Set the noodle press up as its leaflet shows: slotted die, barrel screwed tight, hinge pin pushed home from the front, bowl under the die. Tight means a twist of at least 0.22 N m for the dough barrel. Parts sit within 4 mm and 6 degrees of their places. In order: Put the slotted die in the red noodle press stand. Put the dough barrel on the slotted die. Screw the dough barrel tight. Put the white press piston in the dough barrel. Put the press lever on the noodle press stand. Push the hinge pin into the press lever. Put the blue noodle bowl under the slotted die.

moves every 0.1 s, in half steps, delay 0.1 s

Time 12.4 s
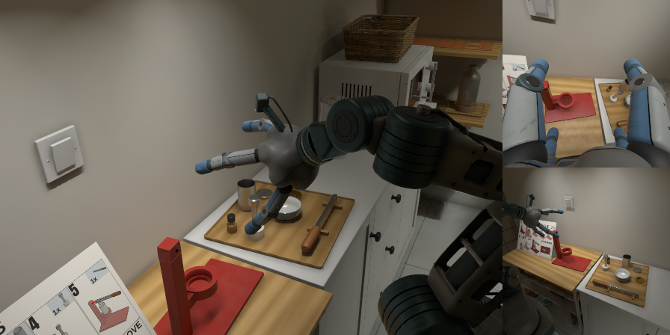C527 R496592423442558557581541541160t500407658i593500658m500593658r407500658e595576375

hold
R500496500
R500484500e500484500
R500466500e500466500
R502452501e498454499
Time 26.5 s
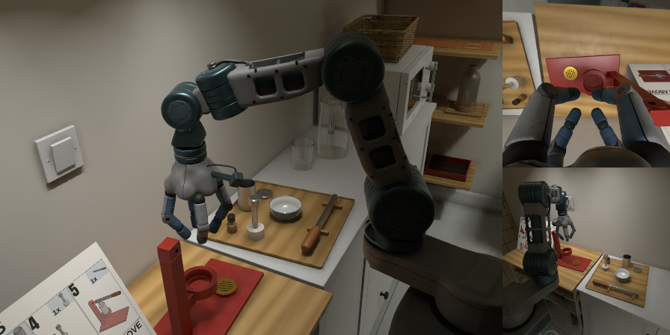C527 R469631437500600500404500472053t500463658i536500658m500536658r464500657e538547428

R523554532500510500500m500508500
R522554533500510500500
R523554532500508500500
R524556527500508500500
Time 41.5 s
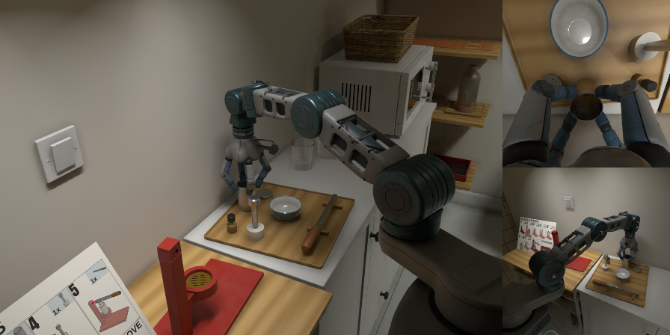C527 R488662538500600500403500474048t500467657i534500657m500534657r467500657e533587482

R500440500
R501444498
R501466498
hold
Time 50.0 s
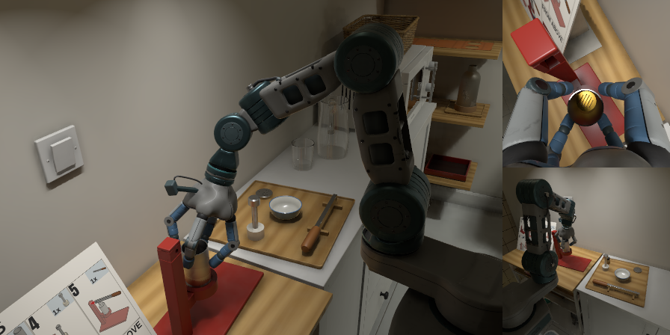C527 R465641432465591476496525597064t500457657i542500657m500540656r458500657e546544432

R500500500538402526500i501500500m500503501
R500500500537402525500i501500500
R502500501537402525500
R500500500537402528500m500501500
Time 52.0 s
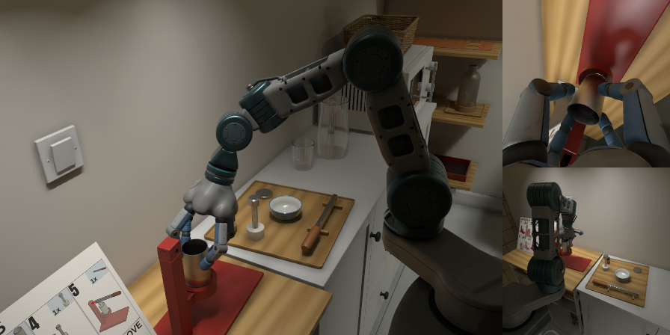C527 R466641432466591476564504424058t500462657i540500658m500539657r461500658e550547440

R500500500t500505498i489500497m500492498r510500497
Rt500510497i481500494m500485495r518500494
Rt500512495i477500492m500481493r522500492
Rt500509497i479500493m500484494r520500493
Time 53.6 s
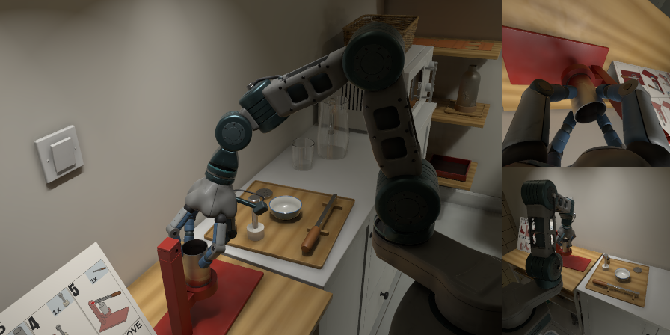C527 R466640432467592478413461470054t500466655i536500657m500538658r467500656e549545436

R496502499457600477500i482501493r512501496
R496502499458598476500i481501492m501479491r512501496
R498502499458598476500i481501492m501482493r511501497
R498504499458598476500i480501492m501484494r511501497
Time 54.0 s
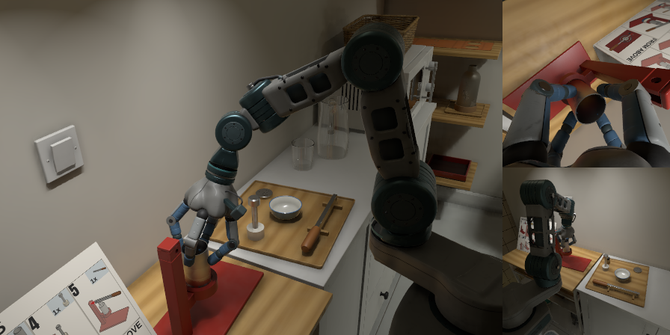C527 R466640432466591477410476537051t500465656i538500658m500535656r467500655e548545434

R498504499458600476500i479501492m501485494r513501497
R497504497458600476500i478501492m501485495r513501497
R496504499457598477500i478501491m501486495r513501497
R496504499457598477500t500511496i477501491m502487496r514501497
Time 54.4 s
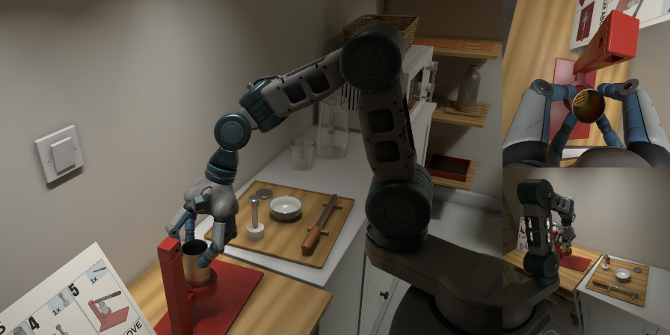C527 R466640432466592478467511594049t500465657i538500658m500533655r466500655e547544431

R496504499458600476500i479501491m502488496r514501496
R498504499458600476500i480500493m502488497r515500496
R498504499459598477500m502487496r517500494
R498504499458598476500i484500494m502487496r516500494
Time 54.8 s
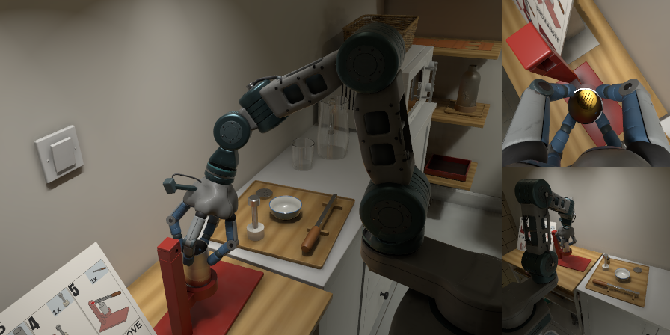C527 R466640432466591477531534589052t500462657i535500656m500533654r465500657e546544429

R498504499458598476500t500507498i493500498m501494499r507500498
R497504497458598476500t500501500i502500500m500501500r499500500
R496504499467574483500t500498500i504500501m500502501r497500500
R497504500482536493500t500496500i506500501m500504501r495500500e497502510
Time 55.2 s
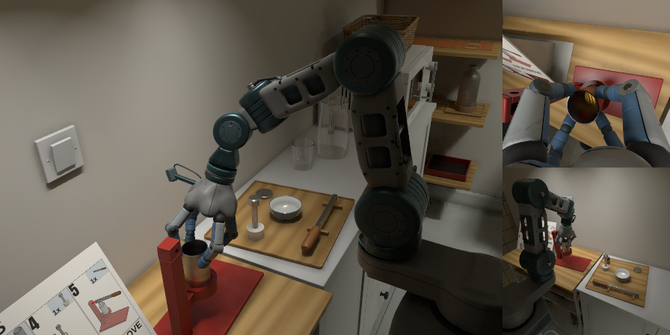C527 R466640432466591477588539527056t500461658i535500656m500535654r464500657e544544426

R497502500503482505500m500502500
R500500500523434519500
R500502500534408525500i502500500
R500500500537402528500
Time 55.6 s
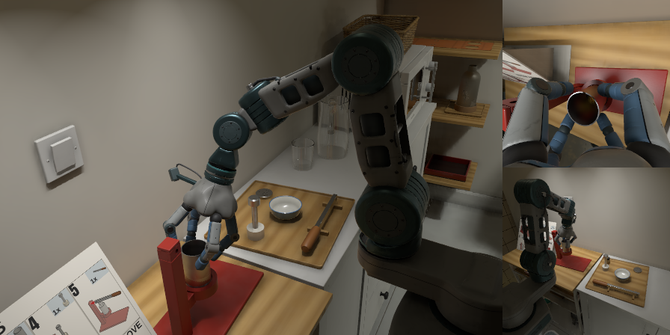C527 R466640432466591476577542548063t500457658i540500656m500539655r460500657e545544429

R499500502537402528500
R500500500537402528500
R500500500538402526500
R500500500538402526500i501500500m500500501r498500500
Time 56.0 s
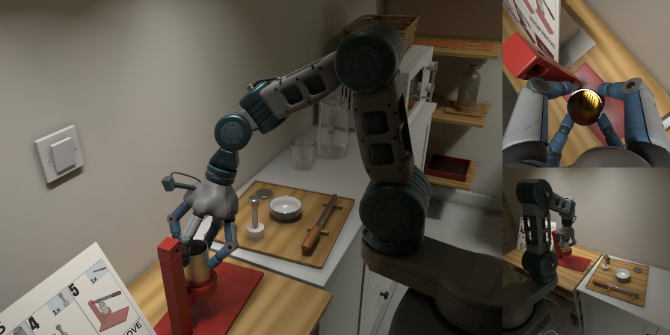C527 R465641432465591475524534591063t500457658i540500656m500539655r459500657e546544430

R500500500538402526500i502500501m500503502
R500500500538402526500t500499500m500504502r498500500
R500500500538400526500i502500501m500504502
R500500500538402526500i502500500r499500500
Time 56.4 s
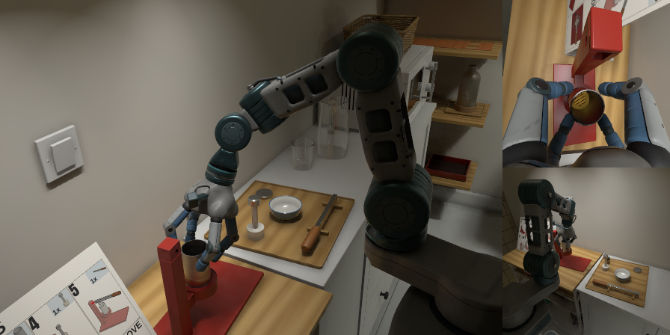C527 R465641432465591476452505588065t500457658i542500657m500540656r458500657e547545433

R502500501537402525500m500502501
R500498500538402526500i501500500
R500500500538402526500
R501500498538402526500
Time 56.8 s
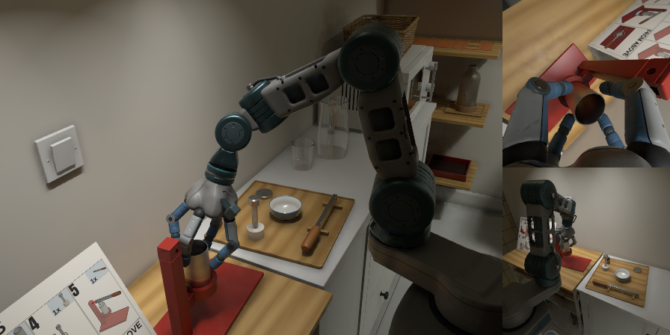C527 R465640432465591476407470521068t500456658i544500657m500543657r457500657e548545435

R501500498538402526500
R500500500538402526500
R500500500538402526500
R500500500538402526500
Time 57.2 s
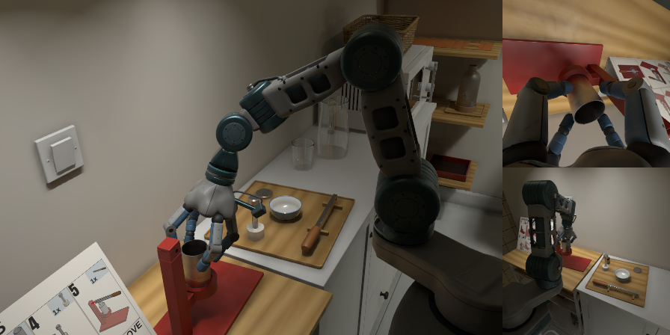C527 R466641432465591476427458447068t500456658i544500657m500543657r457500657e549546437

R500500500538402526500
R500500500538402526500
R502500501538402526500
R500498500538402526500t500503500i498500500m500498500r502500500
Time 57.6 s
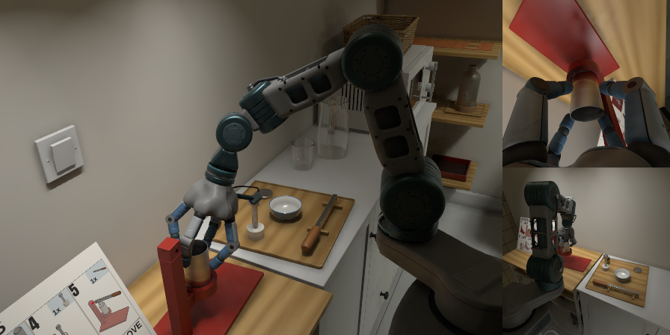C527 R466641432465591476491471405068t500456658i544500657m500543657r457500657e549546439

R500498500538402526500t500506500i495500500m500495500r504500500
R500500500537404525500
R500500500528428520500t500505500i495500500m500495500r504500500
R500500500514462511500i496500500m500496500r504500500
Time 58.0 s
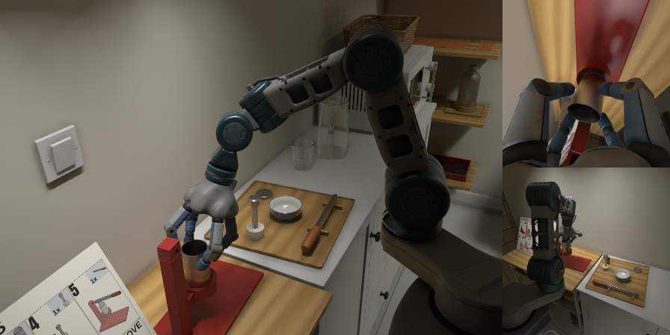C527 R466641432466591476553497415060t500461658i540500657m500540657r460500657e550547439

R500500500t500504499i495500499m500495499r505500499
Rt500508497i487500496m500488496r513500496
Rt500511495i481500493m500483493r519500493
R500500500500500500500t500506498i487500496m500490496r512500496
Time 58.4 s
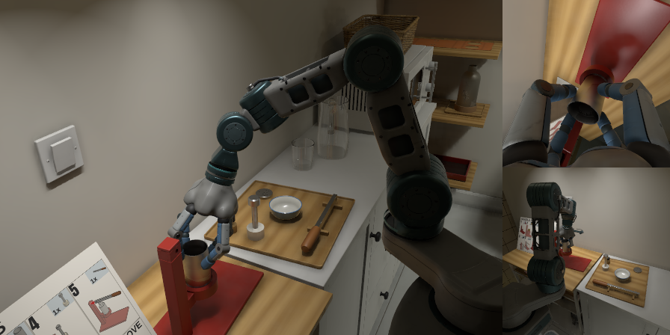C527 R466641432466591475566505425052t500465657i539500657m500536657r461500657e550547440

Rt500506498i486500496m500489496r513500496
R500498500488528493500t500508497i483500494m500485495r517500494
R500498500473568483500t500509497i481500494m500484495r518500494
R500498500465592476500t500509497m500483494
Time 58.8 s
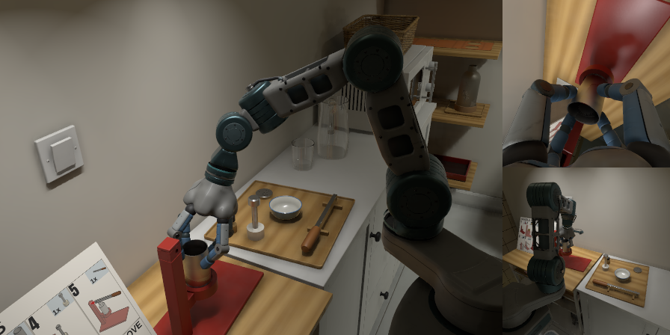C527 R466641432466591475561501420050t500466656i538500657m500535656r462500657e549547440

R500500500462598474500i480500493m500482493r519500493
R500500500459598474500e499500502
R498500499459598474500i482500494m500482493r517500494
R500500497459600474500r515500495
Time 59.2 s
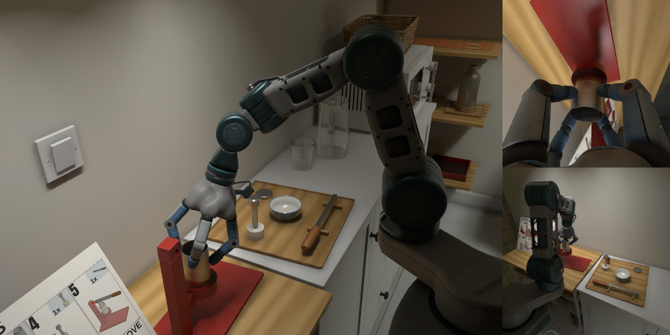C527 R466641432465591477494473404051t500467655i537500657m500537657r464500656e550546438

R500502497458600473500
R498502499456598474500i483501494m500479492r513501496
R497502497458598476500
R497502497458598476500i484501494m500478491r512501496
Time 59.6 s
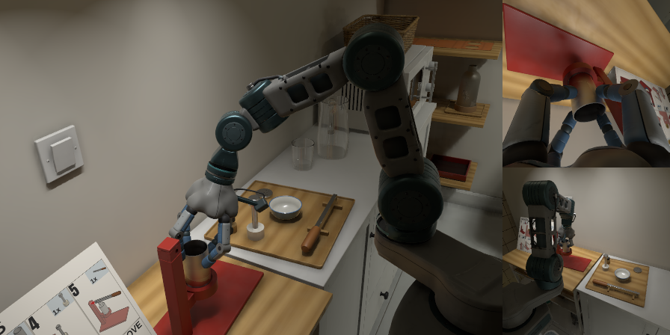C527 R466640432466591477422460452054t500466655i535500657m500539658r467500655e549545436

R496502499457598477500i484501494m500477491r511501497
R496502499457598477500i484502494m501477490r511502497
R497502500459600477500i483502493m501478491r510502497
R497502500459600477500i482502493m501480492r510502497
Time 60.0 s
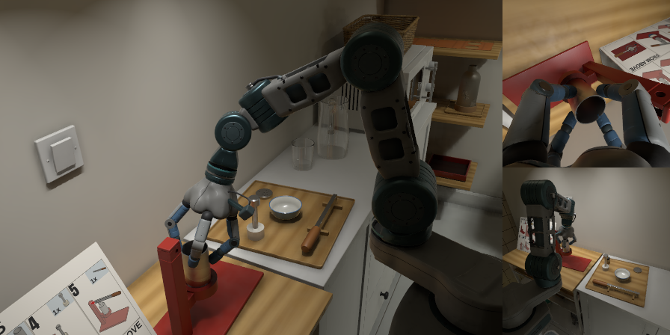C527 R466640432466591477406470518052t500465656i537500657m500536657r467500655e548545435

R498504499458600476500t500511497i481502492m501482493r511502497
R498504499456598474500i479502492m501482494r513502497
R498504499458598476500i478502491m501483494r514502497
R498504499458598476500t500511496i479501492m502485495r513501497
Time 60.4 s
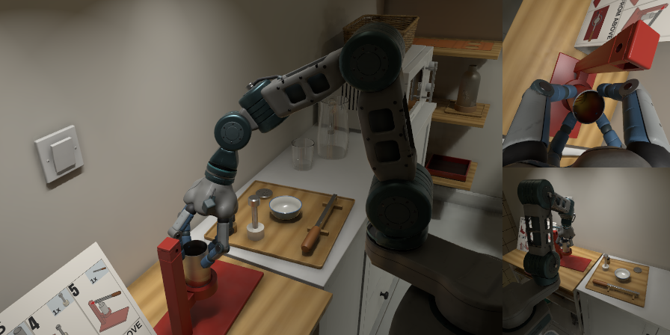C527 R466640432467591477449503586049t500465657i538500658m500533655r465500655e547544431

R498504499457600477500i480501492m502487496r513501497e495500503
R498504499458600476500t500510496i482501493m502488496r512501497
R498504499458598476500t500511496i483501494m502488497r512501497
R498504499458598476500t500513496i484501494m502487497r514501496
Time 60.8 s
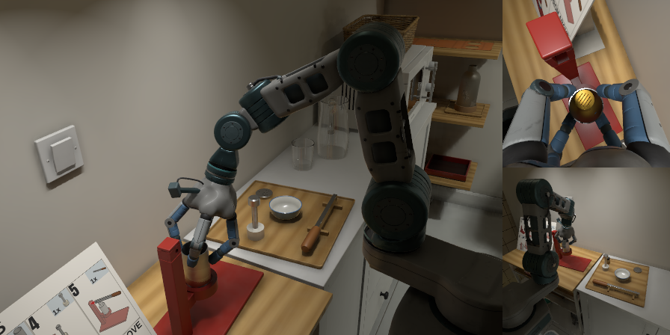C527 R466640432466591477513529595051t500463657i536500657m500533655r464500656e546544430

R498502499458598476500t500516495i483500494m502485496r516500495
R498504499458600476500t500516494i485500494m502485495r516500494
R498504499458600476500i487500495m502484495r515500494
R498504499468572482500t500515495i488500496m502483495r515500495
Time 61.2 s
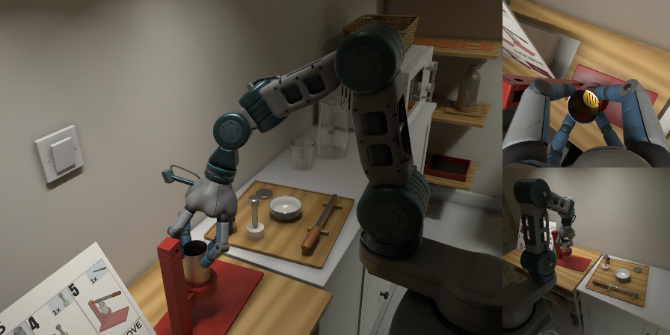C527 R466640432466591477575541552054t500462658i533500655m500535655r464500657e545544428

R498504499485534493500t500516494m501482494r516500494
Rt500516494i487499495m501480493r517499494
hold
R498502499496504502500t500514495i488499496m501482494r515499495
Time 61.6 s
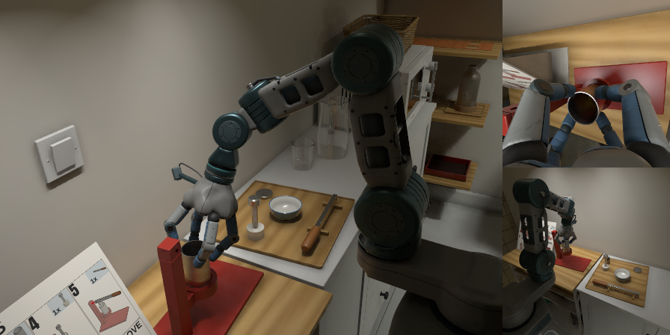C527 R466640432466591477590539521054t500463657i533500655m500536656r464500656e544544427

Rt500506498i494500498m500492498r507500498
Rt500499500i501500500m500501500r499500500
Rt500497500i503500500m500503500r497500500
R500504500t500495500i504500500m500504500r495500500
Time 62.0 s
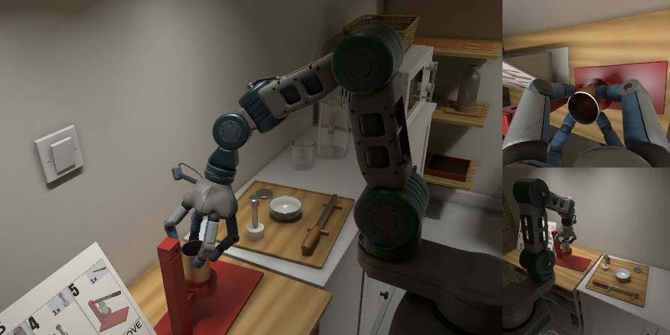C527 R466640432466591476590539521056t500462657i534500655m500537656r464500657e544544427

hold
Rt500498500
hold
Rt500499500i503500501m500501501r498500500
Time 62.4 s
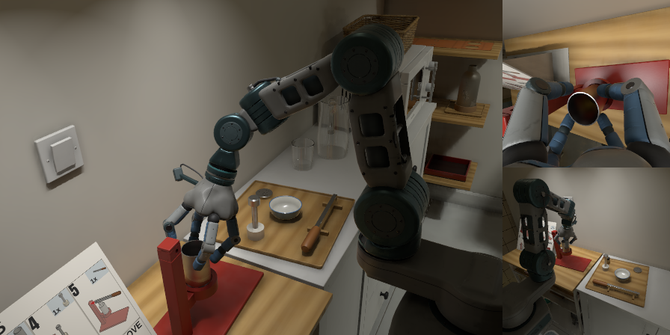C527 R466641432465591476590539519064t500458657i538500655m500541656r459500657e544544427

R506484505i504500501m500502501
R514462511i505500501
R518452512i504500501m500502501r499500501
R517456511r499500501
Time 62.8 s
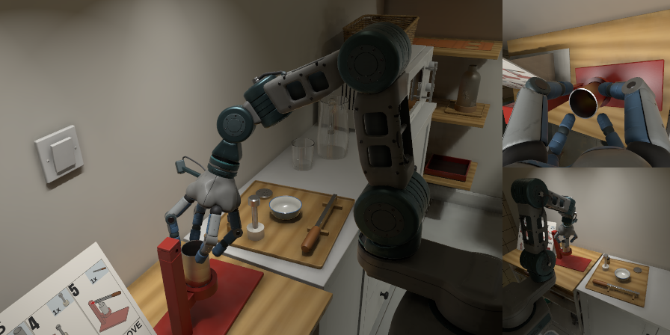C527 R467636433465591476590540519066t500457657i542500656m500542657r458500657e547543427

R512472507i501500501
R505488504
hold
hold
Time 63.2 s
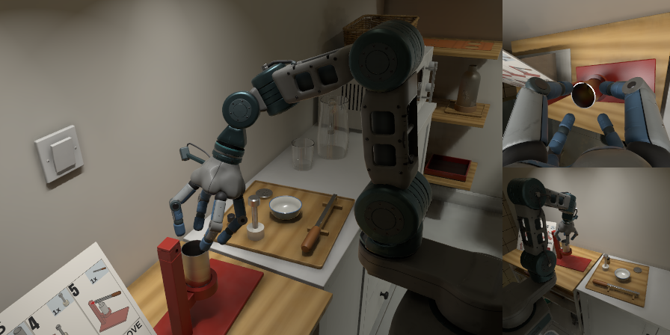C527 R469631434465591476590540519068t500457657i543500657m500543657r457500658e551543426

R512492510509496502500t500502500i498500500m500498500r503500500
R526484522521490507500t500504500i495500500m500495500r506500500
R536478529528486510500t500504500
R537478533531486510500t500504500i495500500m500495500r505500500
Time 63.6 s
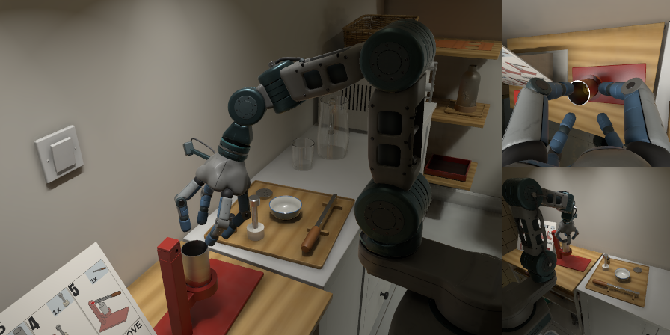C527 R474628438462591484586541529061t500460657i540500657m500540657r461500658e558542422

R536482538532486508500i496500499m500496499r504500499
R536486538532484505500t500509497i486500495m500486495r515500495e555506480
R532492539533484504500t500503500i495500499m500495499r506500499
R530498543534482502500t500508498i487500497m500487497r513500496
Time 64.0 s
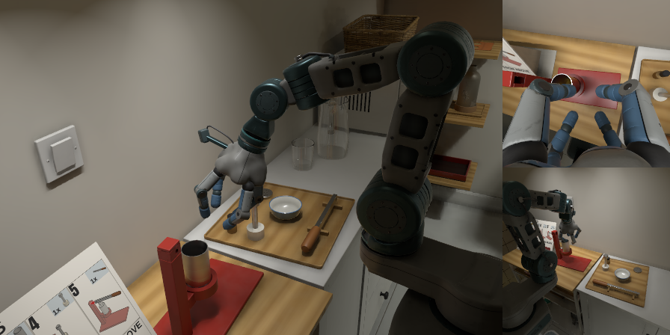C527 R481625447458591501580536548045t500467656i530500655m500530655r471500655e570543417

R526506544534482500500t500497502i506500503m500506503r492500503
R523512547533482498500r492500502
R523516547531482497500
R525516549531480494500
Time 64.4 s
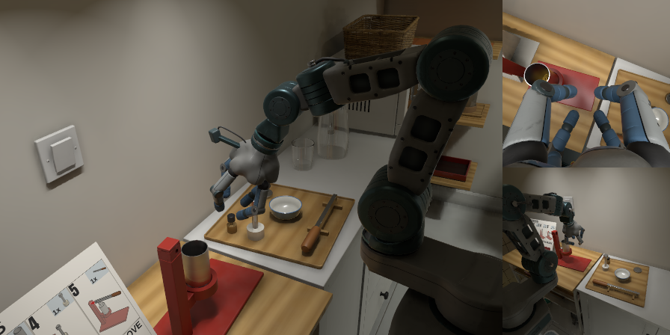C527 R486626456457589515573524564050t500465657i534500657m500534657r467500657e574544416

R525516549530480491500
R525516552530480489500
R524518553529480487500
R524516553529480487500
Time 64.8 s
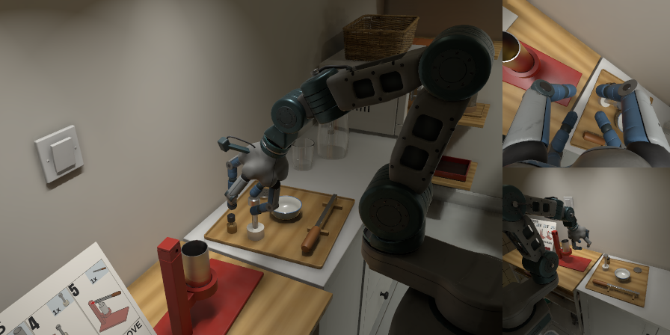C527 R491630469460587529561502579053t500464658i536500658m500536658r464500657e575544417

R524518553528480484500
R524516553527480483500
R522516552525482482500
R522518552525482479500
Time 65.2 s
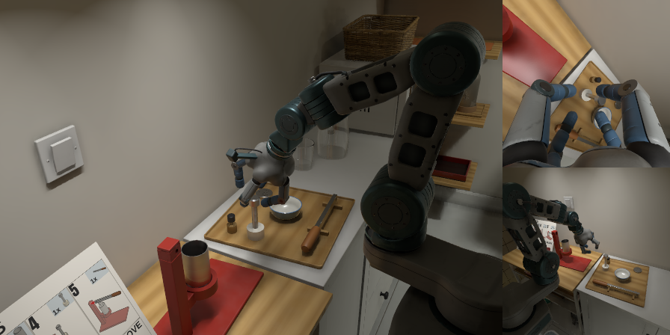C527 R496634480465584540548479585053t500464658i536500658m500536658r464500657e572543420

R521524553523482478500
R516530557522484479500
R502540551516490487500
R492544538508496494500
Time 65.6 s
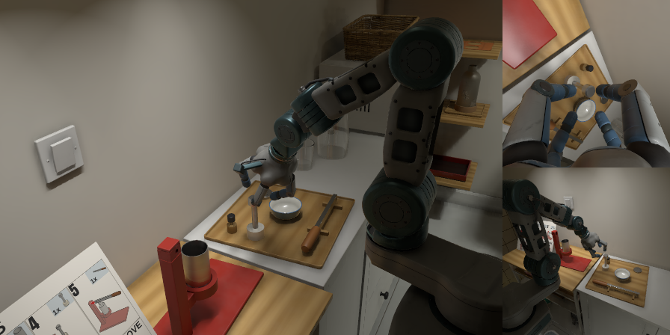C527 R500639491471582549534461586053t500464658i536500658m500536658r464500657e566542425

R492530522
hold
hold
hold
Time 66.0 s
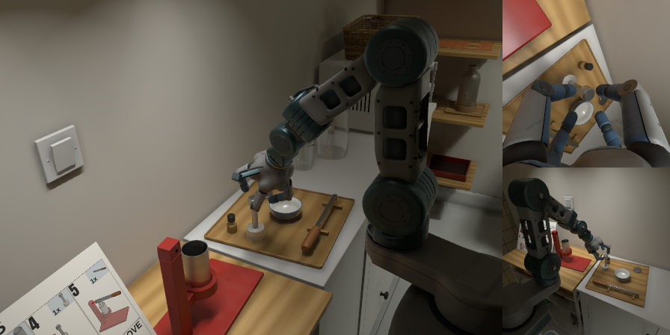C527 R498644495472582550533459585053t500464658i536500658m500536658r464500657e559542430

R498500499
hold
R496508505
R493524515
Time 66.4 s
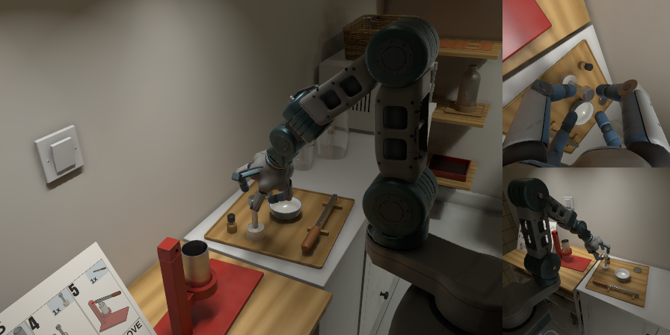C527 R498645495472582550533459585053t500464658i536500658m500536658r464500657e558542431

R489534522
R488534521
R490528515
R493522512
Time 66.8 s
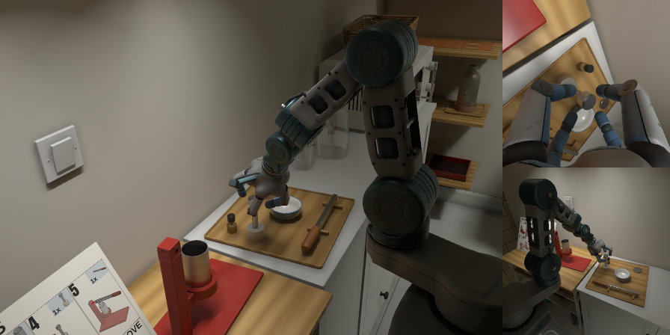C527 R496651499472582550533459585053t500464658i536500658m500536658r464500657e552544435

R495514509
hold
hold
R500500500
hold
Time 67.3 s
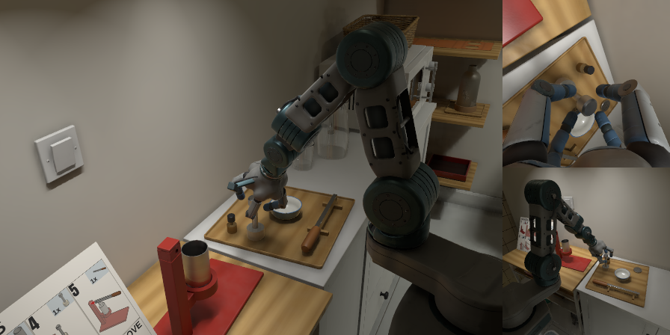C527 R495653500472582550533459585053t500464658i536500658m500536658r464500657e549545438

Rt500505500i495500500m500495500r504500500
hold
Rt500505500i495500500m500495500r504500500
Rt500505500i495500500m500495500r504500500
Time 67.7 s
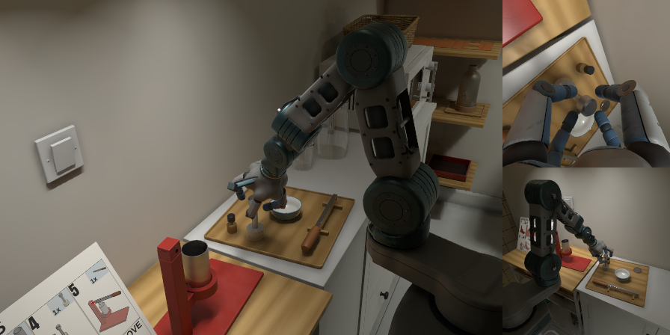C527 R495653500472582550533459585047t500467658i533500658m500533658r466500657e548545438

Rt500505500i495500500m500495500r504500500
Rt500505500i495500500m500495500r504500500
Rt500505500i495500500m500495500r504500500
Rt500505500i495500500m500495500r504500500
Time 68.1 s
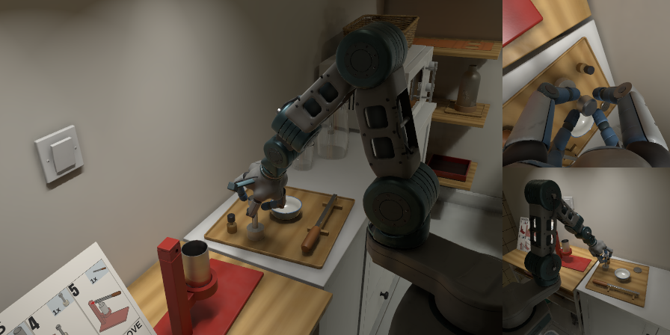C527 R495654500472582550533459585036t500473658i528500658m500528658r471500657e548545438

Rt500505500i499500500m500494500r504500500
Rt500500499m500500499r504500500
Rm500500499r504500500
Rt500506498i492500497m500492497r504500498
Rt500512496i483500493m500482493r512500494
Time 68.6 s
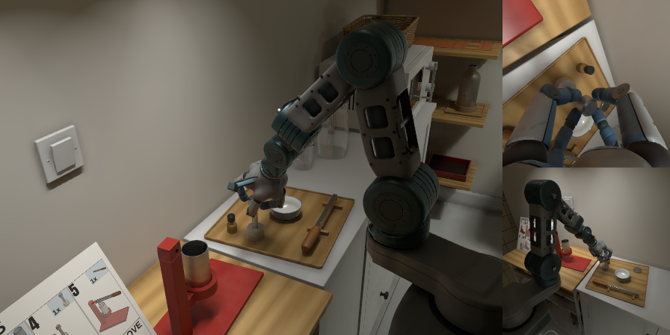C527 R495654500472582550533459585032t500475657i526500658m500526658r475500658e548545438

Rt500514495i481500492m500480492r515500493
R500484500i482500492r515500493
R500460500m500481491
R500442500t500513494i481500491m500480490r516500492
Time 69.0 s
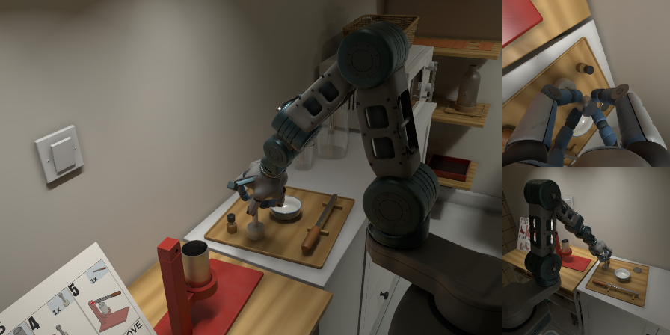C527 R495650500472582550533459585028t500477658i524500658m500524658r476500657e551544436

R501440498t500515493i479500489m500478489r518500491
R500456500t500516492i476500488m500476488r520500490
R500478500
Ri477500488
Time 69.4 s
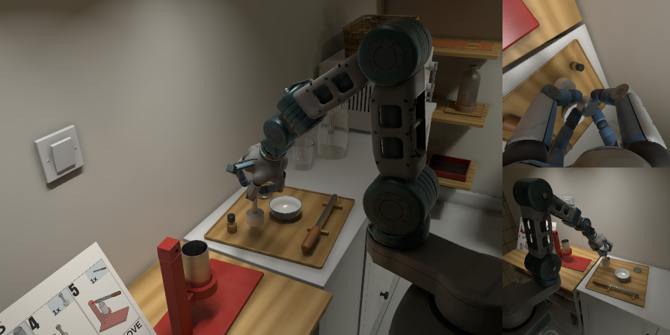C527 R495641500472582550533459585027t500477657i524500657m500524658r476500657e556543433

Rr520500490
hold
R496490486497496503500
R486472463495492506500
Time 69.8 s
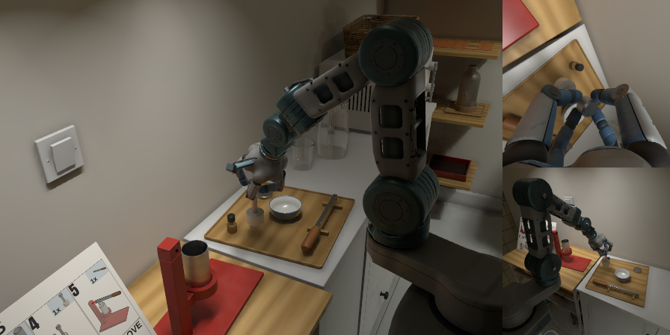C527 R495641499471582549532460586027t500478657i524500657m500524658r476500657e558543432

R479454441494488511500
R473446426493484512500e559498466
R471442422491482511500
R469440421490482510500
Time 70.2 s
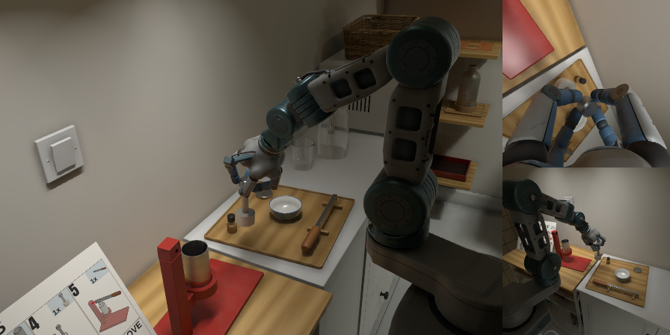C527 R490632487461582543527466590027t500478657i524500657m500524658r476500657e566542426

R468438419494484508500
R465438420496484505500
R467438421496484502500
R467440421497484500500
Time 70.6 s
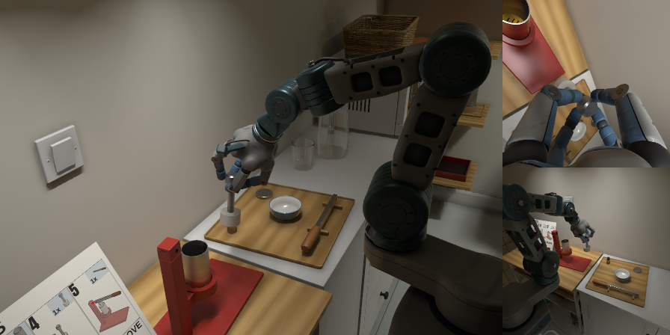C527 R483619470453581534517471594027t500478657i524500657m500524658r477500657e576543420

R465440420501484498500
R464440418504484498500
R462444417507484495500
R460452413511484493500
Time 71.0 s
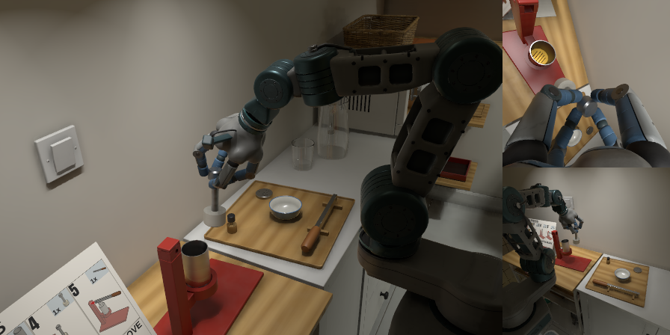C527 R475605451450581529504468595027t500478657i524500657m500524658r477500656e577545416

R458462409514486493500
R455474406515488491500
R466498425512490492500
R480530458507494495500
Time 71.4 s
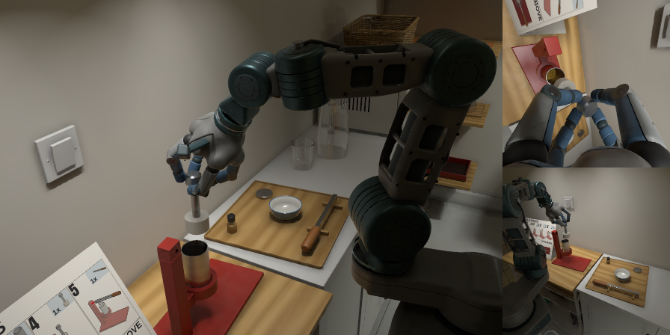C527 R466601432452581532493460591027t500478657i524500657m500524658r477500656e568544410

R495538488504498498500
R500522497
R500504497
hold
